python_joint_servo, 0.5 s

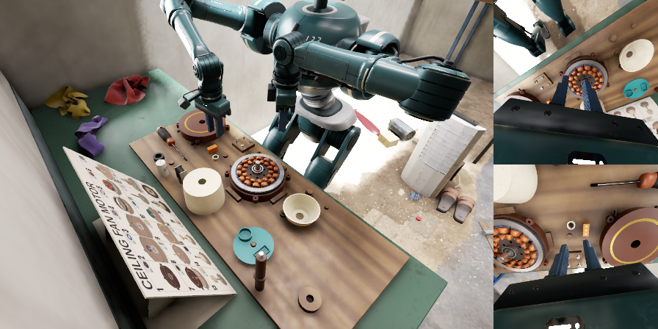R joints 113 21 -114 106 -72 71 70, 407 -52 944, 0 0 -100, 12 -99 0, 28. L joints 115 44 -95 132 -68 87 -138, 300 131 1022, 0 -1 -100, 70 72 0, 27. Torso joints 361. Base. Camera 775 545 1485, -45 -54 -71, -76 65 -1
right.servo_j([1.981, 0.374, -1.988, 1.850, -1.255, 1.231, 1.216])
right.gripper.move(0.028)
left.servo_j([2.015, 0.773, -1.657, 2.309, -1.184, 1.522, -2.400])
left.gripper.move(0.027)
torso.move(0.361)
base.move(0.000, 0.000, 0.000)

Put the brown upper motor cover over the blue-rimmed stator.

right.servo_j([2.028, 0.745, -2.169, 1.933, -1.337, 1.207, 1.412])
left.servo_j([1.922, 0.342, -1.714, 2.137, -1.303, 1.367, -2.168])
torso.move(0.360)
